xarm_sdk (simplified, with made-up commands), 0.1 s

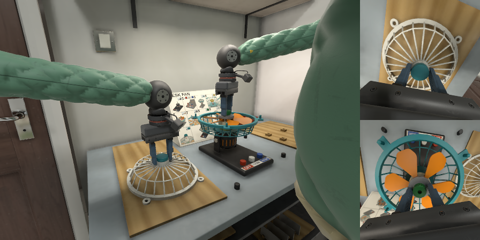R 664 -114 986, 0 0 -100, -58 82 0, 40. L 573 176 873, 0 0 -100, -24 97 0, 44. Base. Camera 66 250 1139, 93 -26 -26, -28 -96 -3
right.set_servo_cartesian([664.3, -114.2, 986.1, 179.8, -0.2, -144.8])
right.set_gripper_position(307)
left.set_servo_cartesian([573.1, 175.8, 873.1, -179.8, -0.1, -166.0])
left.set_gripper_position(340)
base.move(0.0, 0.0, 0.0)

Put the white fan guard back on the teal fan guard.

right.set_servo_cartesian([664.8, -113.7, 987.8, 179.7, -0.2, -138.4])
left.set_servo_cartesian([573.5, 176.6, 874.4, -179.8, -0.1, -166.0])
left.set_gripper_position(243)
